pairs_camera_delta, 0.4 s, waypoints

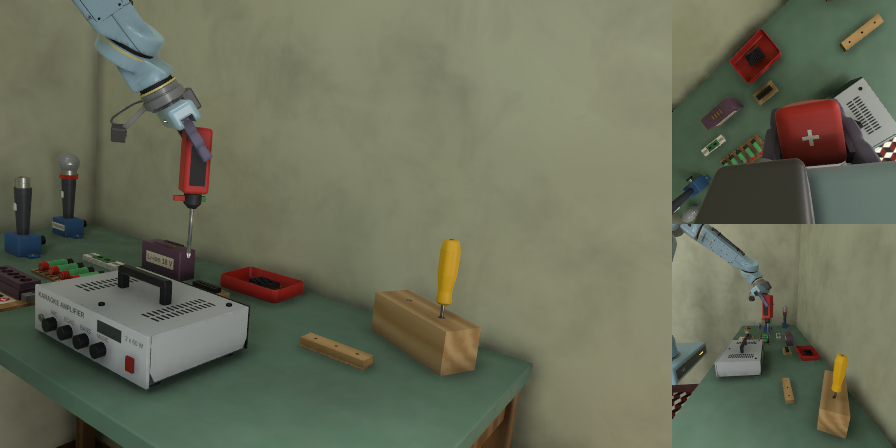R -233 -123 916, 42 80 42, 47 20 -86, 41. Base. Camera 352, 10 -98 -18

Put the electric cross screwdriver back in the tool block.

position x=+165 y=+15 z=+3 rotation rx=-0.1 ry=+0.1 rz=-0.1 grip=-9 | base forward=+0 left=+0 turn_left=+0.0
